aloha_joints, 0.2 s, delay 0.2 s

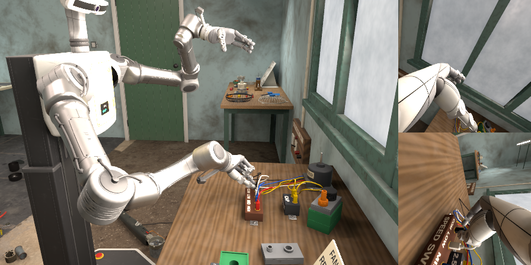R joints 32 51 -56 113 23 -32 -18, 657 -154 60, 71 -4 -71, 12 99 7, 6, tips 16 36 133, 17 67 135, 7 49 68, -11 47 61. L joints 61 46 -22 134 41 -92 119, 626 103 513, 41 -77 -49, -89 -46 -3, 104, tips 9 10 133, 25 -112 135, 7 -113 135, -11 -113 131. Torso joints 729. Base. Camera 508 -1086 547, -3 95 -30, 100 3 -2
[1.056, 0.795, -0.386, 2.333, 0.721, -1.607, 2.084, 1.00, 0.009, 0.010, 0.133, 0.025, -0.112, 0.135, 0.007, -0.113, 0.135, -0.011, -0.113, 0.131, 0.561, 0.897, -0.976, 1.975, 0.406, -0.567, -0.320, 0.06, 0.016, 0.036, 0.133, 0.017, 0.067, 0.135, 0.007, 0.049, 0.068, -0.011, 0.047, 0.061, 0.729, 0.000, 0.000, 0.000]

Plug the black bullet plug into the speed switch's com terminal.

[1.056, 0.795, -0.386, 2.333, 0.720, -1.607, 2.084, 1.00, 0.009, 0.010, 0.133, 0.025, -0.112, 0.135, 0.007, -0.113, 0.135, -0.011, -0.113, 0.131, 0.716, 1.044, -1.004, 2.209, 0.674, -0.777, -0.221, 0.16, 0.014, 0.028, 0.134, 0.016, 0.074, 0.136, 0.006, 0.048, 0.076, -0.011, 0.043, 0.070, 0.729, 0.000, 0.000, 0.000]
